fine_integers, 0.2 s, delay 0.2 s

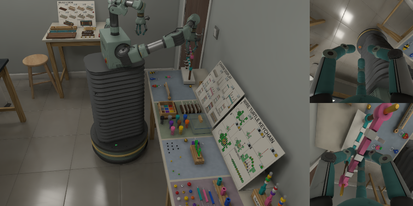R 571 -154 1036, -9 -13 -99, -93 37 4, 15, tips 0 -25 148, 9 6 146, -10 5 148. L 328 318 1036, 0 0 -100, 76 -65 0, 32, tips 0 24 146, 21 -12 147, -21 -12 147. Base. Camera -349 -1696 1867, 31 73 -61, 93 -36 3
57101,-15404,103597,16838,-24725,843,1548,0,-2504,14775,918,582,14646,-996,533,14763,32759,31837,103565,28498,13218,-60,3236,0,2440,14622,2078,-1188,14665,-2097,-1209,14656,0,0,0

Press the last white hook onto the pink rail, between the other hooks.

57107,-15423,103349,16851,-24709,829,2057,0,-3052,14701,1000,576,14675,-1132,683,14769,32788,31826,103555,28494,13216,-66,3239,0,2397,14649,2072,-1183,14669,-2091,-1206,14660,3,4,-1
